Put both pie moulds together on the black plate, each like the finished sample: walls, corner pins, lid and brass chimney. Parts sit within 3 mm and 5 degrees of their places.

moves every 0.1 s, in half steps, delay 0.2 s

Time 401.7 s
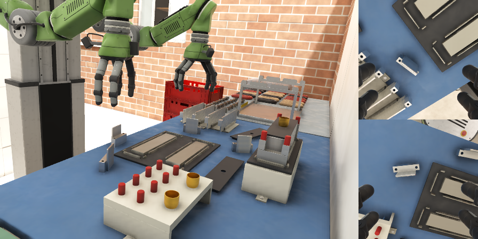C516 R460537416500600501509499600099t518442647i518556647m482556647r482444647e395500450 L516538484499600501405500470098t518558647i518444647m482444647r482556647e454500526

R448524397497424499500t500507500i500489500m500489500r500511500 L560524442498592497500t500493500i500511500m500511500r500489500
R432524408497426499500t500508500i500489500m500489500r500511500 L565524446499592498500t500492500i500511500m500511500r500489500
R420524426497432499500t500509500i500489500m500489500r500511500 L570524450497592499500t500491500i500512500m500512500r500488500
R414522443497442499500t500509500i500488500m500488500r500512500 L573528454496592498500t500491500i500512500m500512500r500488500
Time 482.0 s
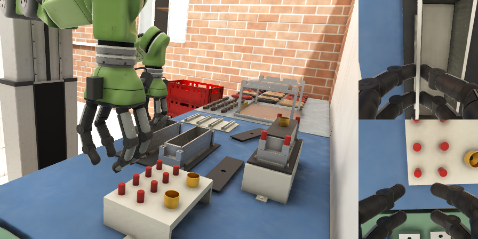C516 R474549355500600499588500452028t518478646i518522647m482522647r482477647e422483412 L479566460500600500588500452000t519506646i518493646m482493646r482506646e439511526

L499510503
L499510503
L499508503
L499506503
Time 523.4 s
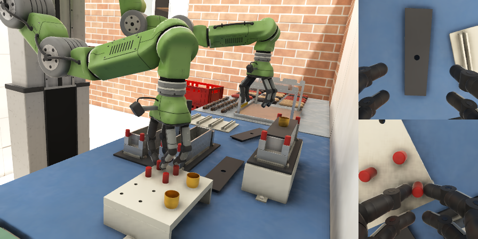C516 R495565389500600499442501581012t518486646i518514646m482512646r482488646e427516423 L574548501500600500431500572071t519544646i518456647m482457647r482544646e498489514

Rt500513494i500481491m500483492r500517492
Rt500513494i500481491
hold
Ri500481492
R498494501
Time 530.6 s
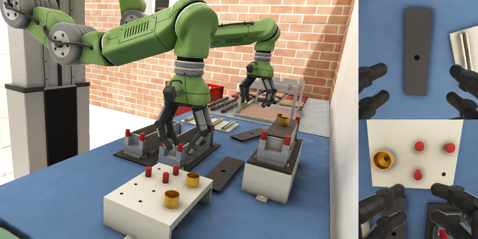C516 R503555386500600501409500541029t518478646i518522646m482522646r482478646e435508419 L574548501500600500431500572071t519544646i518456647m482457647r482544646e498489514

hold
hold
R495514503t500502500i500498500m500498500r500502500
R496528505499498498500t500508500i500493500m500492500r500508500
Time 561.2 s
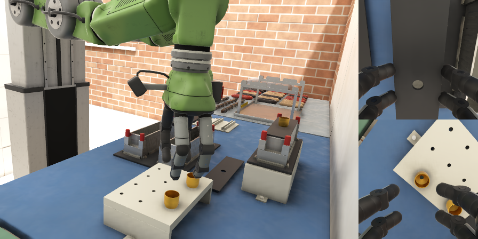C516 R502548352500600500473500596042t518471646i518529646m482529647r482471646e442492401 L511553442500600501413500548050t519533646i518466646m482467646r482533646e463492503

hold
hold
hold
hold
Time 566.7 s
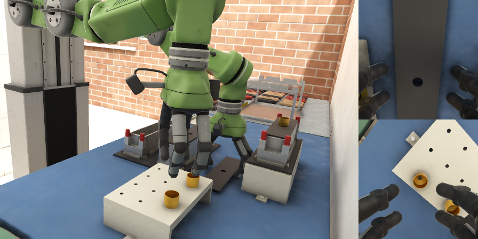C516 R501548353500600500473500596042t518471646i518529646m482529647r482471646e442492401 L533579414503600498413503548072t519544647i518456647m482456647r482544646e486493472

hold
Lt500497500i500501499m500501499r500497500
L504500500t500491500i500508499m500507499r500491500
Lt500488500i500512499m500511499r500488500
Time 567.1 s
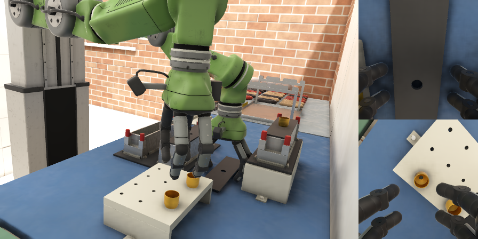C516 R502548352500600500473500596042t518471646i518529646m482529647r482471646e442492401 L533580414502600499413502548071t519544647i518457647m482457647r482544646e486494472

Lt500489500i500506500m500505500r500488501
Lt500496499i500506499m500507499r500493500
Lt500490498i500514497m500515497r500486498
Lt500483496i500524493m500525493r500477494
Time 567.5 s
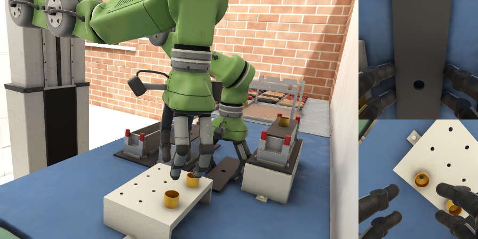C516 R502548352500600500473500596042t518471646i518529646m482529647r482471646e442492401 L533580413502600499413502549053t519535647i518466647m482466647r482536646e487493472

Lt500482496i500524493r500476494
hold
hold
L499472503
L499444503
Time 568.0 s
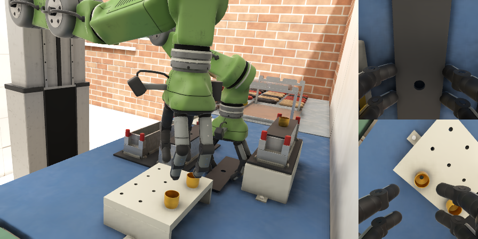C516 R502548352500600500473500596042t518471646i518529646m482529647r482471646e442492401 L533580413501600500413501549050t519534647i518468646m482468646r482535646e487493472

L495424507
L484418516
L457428538e464504539
Re507506496 L432444562
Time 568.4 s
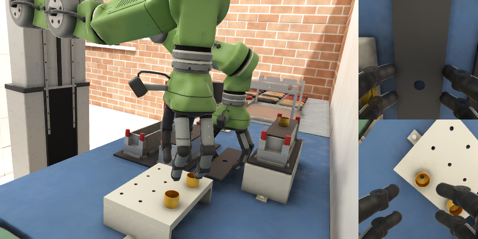C516 R502549352500600500473500596042t518471646i518529646m482529647r482471646e442492401 L534572413501600500413501549050t519534647i518468646m482468646r482534646e486490474

L415462576
L407472583
L404476587
Re503496498 L406478586e434524582
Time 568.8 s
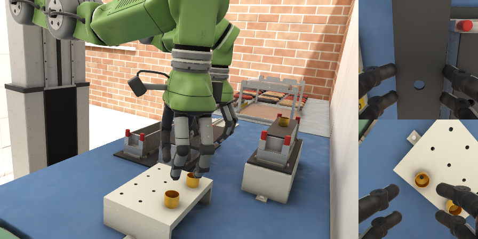C516 R502548352500600501473499596042t518471646i518529646m482529647r482471646e442493401 L521558425501600499413502549050t519534647i518468646m482468646r482534646e473493488

L405482584505500504500
L405486584
L413496577
L426510568502500503500
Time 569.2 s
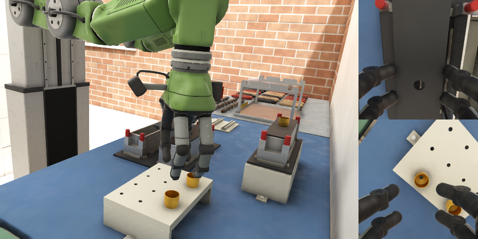C516 R502548352500600501473499596042t518471646i518529646m482529647r482471646e442492401 L500554443501600499413501549050t519534647i518468646m482468646r482534646e457497508

L455528542
L480538518
L494526506
L498508501
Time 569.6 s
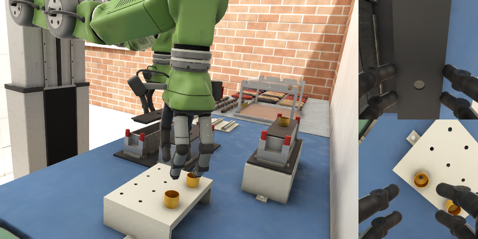C516 R502548352500600500473500596042t518471646i518529646m482529647r482471646e442492401 L485556456500600500413500549050t519534647i518468646m482468646r482534646e447498523

hold
hold
hold
hold
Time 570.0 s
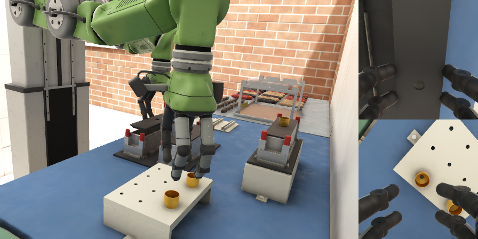C516 R502549352500600500473500596042t518471646i518529646m482529647r482471646e442492401 L485560456499600501413499549050t519534647i518468646m482468646r482534646e447499523

L498500501
L500502500499500498500
Re502498499 L500506500e500514500
Re502496499 L498508501e502516499
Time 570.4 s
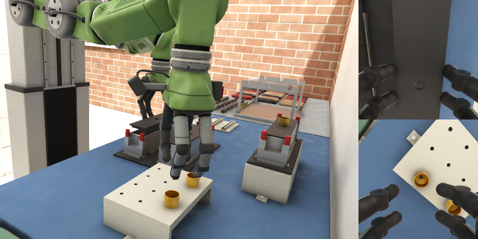C516 R502548352500600500473500596042t518471646i518529646m482529647r482471646e442492401 L485560457499600500413499549050t519534647i518468646m482468646r482534646e447499523

Re502496499 L497510502e502512499
L498508501
L499510503
L499508503
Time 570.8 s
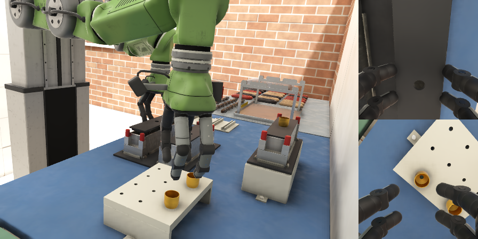C516 R502548352500600500473500596042t518471646i518529646m482529647r482471646e442492401 L485562456500600500413500549050t519534647i518468646m482468646r482534646e447502524

L498508501
L498510501
hold
L499502503
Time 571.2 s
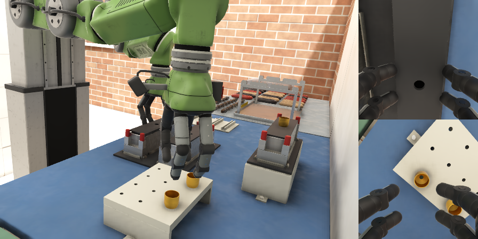C516 R502548352500600500473500596042t518471646i518529646m482529647r482471646e442492401 L485564456500600500413500549050t519534647i518468646m482468646r482534646e447503524

hold
hold
R512504525 Lt500488498i500515497m500515497r500484497
R527510551 Lt500497500i500504500m500504500r500496500
R541518576 L498500504t500501500i500499500m500499500r500501500
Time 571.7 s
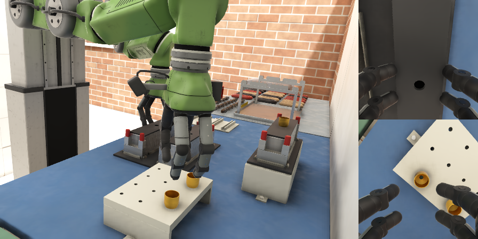C516 R502548352500600500473500596042t518471646i518529646m482529647r482471646e442492401 L485565456500600500413500549050t519534647i518468646m482468646r482534646e447503524

R549526590 Lt500501500i500499500m500499500r500501500
R539536572 Lt500502500i500499500m500499500r500502500
R523536544 L499496503t500502500i500498500m500498500r500502500
R509520520 L498476501t500506500i500492500m500492500r500506500
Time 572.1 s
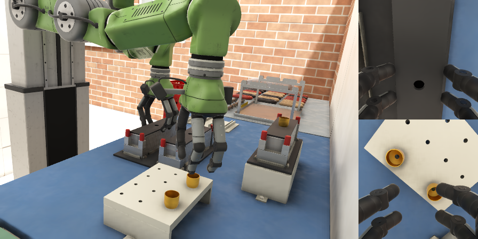C516 R509552364500600500473500596042t518471646i518529646m482529647r482471646e445494408 L485565456500600500413500549054t519536647i518466646m482466647r482536647e447503524

R499506507 L503454501t500507500i500490500m500490500r500507500
L529448506i500492500m500492500
L562456513i500496500m500496500
L592470524i500499500
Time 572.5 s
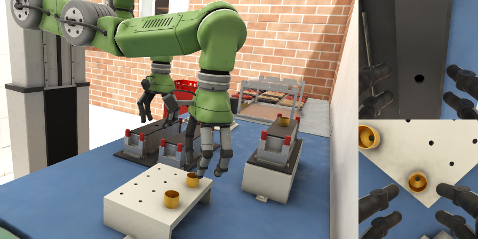C516 R514558373500600500473500596042t518471646i518529646m482529647r482471646e446496410 L485560456500600500413500549066t519542647i518460646m482460647r482541647e447501524

L609480534
L615486548
L610490559
L601492572
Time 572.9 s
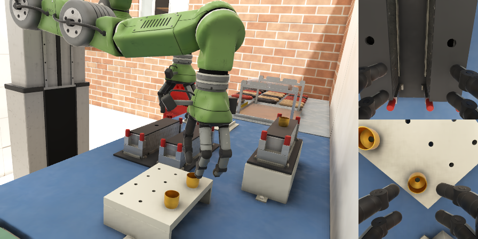C516 R513558373500600500473500596042t518471646i518529646m482529647r482471646e446496410 L504553461499600500413499549072t519544647i518456646m482456647r482544647e452499518

L590492582
L579492595
L568492604
L554494612
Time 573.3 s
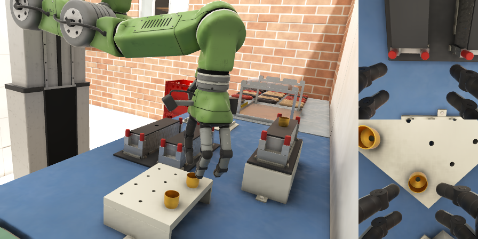C516 R514558373500600500473500596042t518471646i518529646m482529647r482471646e446496410 L527551476499600500413499549072t519544647i518456646m482456647r482544647e461499515

L539494618
R498498501 L527492620
L518494616
L508496595503500498500
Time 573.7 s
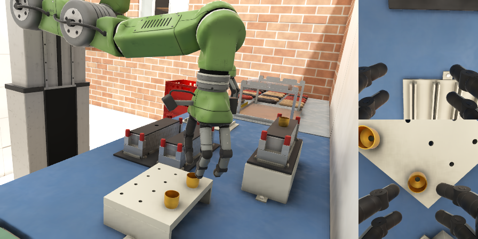C516 R514558373500600500473500596042t518471646i518529646m482529647r482471646e446496410 L540550500499600499413500549072t519544647i518456646m482456647r482544647e466499518

L502496568
L499498535
L499498510
hold
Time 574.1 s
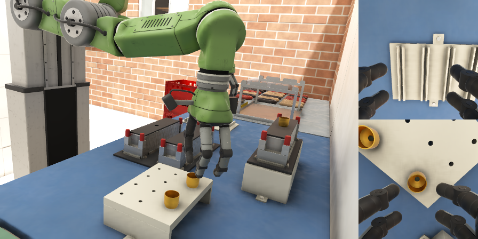C516 R514558373500600500473500596042t518471646i518529646m482529647r482471646e446496410 L542549520500600500413500549072t519544647i518456646m482456647r482544647e466500522

hold
hold
hold
L496500500
